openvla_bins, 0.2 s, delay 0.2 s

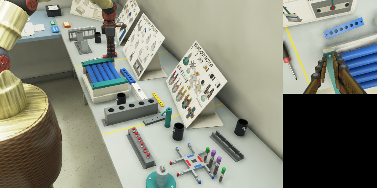R -180 -245 1594, -2 81 59, 14 59 -80, 16. Base. Camera 886, 3 -81 -59

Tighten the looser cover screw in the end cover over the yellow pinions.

128 132 131 128 128 128 31 128 128 128
